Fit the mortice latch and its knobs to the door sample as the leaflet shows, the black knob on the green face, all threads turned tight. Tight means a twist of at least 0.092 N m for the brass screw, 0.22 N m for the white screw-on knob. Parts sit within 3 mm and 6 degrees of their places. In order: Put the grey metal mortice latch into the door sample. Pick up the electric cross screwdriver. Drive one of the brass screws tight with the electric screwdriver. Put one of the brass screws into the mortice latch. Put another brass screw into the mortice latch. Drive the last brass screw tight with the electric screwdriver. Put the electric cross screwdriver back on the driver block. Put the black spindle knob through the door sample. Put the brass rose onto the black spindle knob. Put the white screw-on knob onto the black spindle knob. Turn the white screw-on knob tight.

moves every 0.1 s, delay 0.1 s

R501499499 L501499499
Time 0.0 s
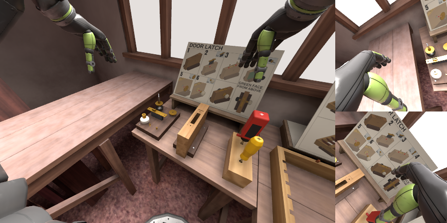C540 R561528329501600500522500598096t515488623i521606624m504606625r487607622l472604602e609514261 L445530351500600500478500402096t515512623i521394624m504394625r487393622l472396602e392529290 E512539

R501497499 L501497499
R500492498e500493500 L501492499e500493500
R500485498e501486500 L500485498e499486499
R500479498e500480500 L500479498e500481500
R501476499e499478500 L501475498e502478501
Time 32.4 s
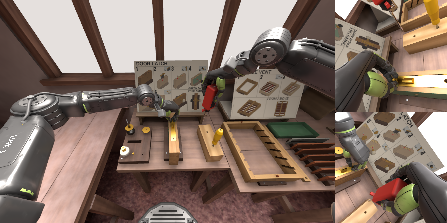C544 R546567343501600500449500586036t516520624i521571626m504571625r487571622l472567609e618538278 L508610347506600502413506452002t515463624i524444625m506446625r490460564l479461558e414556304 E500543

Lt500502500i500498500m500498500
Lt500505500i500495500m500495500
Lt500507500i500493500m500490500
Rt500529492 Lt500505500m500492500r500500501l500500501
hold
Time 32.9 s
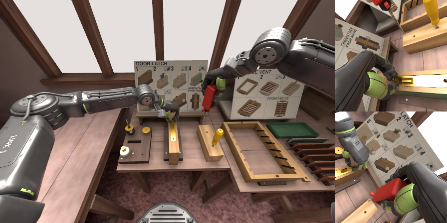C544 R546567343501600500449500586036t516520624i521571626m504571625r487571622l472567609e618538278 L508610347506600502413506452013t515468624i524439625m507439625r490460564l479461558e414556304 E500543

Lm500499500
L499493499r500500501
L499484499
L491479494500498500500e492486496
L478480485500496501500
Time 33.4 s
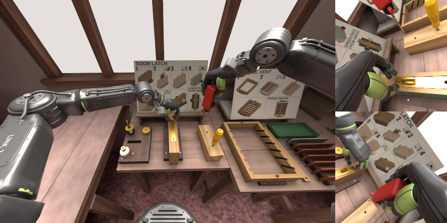C544 R546567343501600500449500586036t515520624i521571626m504571625r487571622l472567609e618538278 L507606346506600502413506451017t515469624i524437625m507437625r490460566l479461559e414554304 E500543

L467484478500495501500
L459491473499495501500
L456498470499494501500
L456504470500494502500e463498469
L457511471500495502500
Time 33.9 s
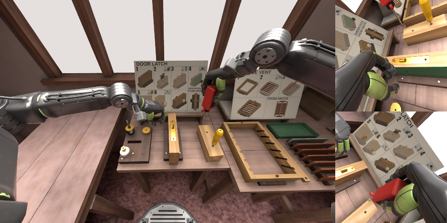C544 R546568343501600500449500586036t515520624i521571626m504571625r487571622l472567609e618538278 L487601334504600502418504442017t515469624i524437625m507437625r490460566l479461559e396550293 E500543

L460516472499496502500
L460521472499496502500
L461522472499496501500
L465524474499497501500
L471526479500497501500
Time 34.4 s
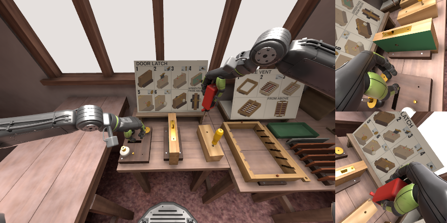C544 R546567343501600500449500586036t515520624i521571626m504571625r487571622l472567609e618538278 L465612319501600501423502436017t515469624i524437625m507437625r490460566l479461559e378554272 E500543

L481529486500498501500
L490532493
L497529498e503507504
Rt499529492 L500523499
L500514499
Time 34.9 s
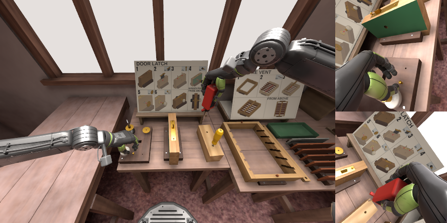C544 R546567343501600500449500586036t515520624i521571626m504571625r487571622l472567609e618538279 L458628314500600501425501434017t515469624i524437625m507437625r490460566l479461559e374559263 E500543

L500506499
L500501499
hold
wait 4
L501499499
hold
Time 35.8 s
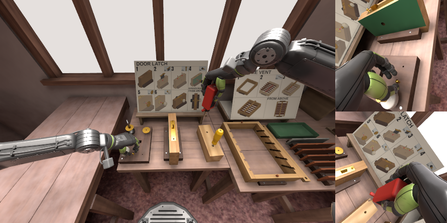C544 R546568343501600500449500586036t514520624i521571626m504571625r487571622l472567609e618538278 L458632314500600501425501434017t515469624i524437625m507437625r490460566l479461559e374561264 E500543

hold
hold
L500504500500500501500
L499509500
Rt501529492 L499510499
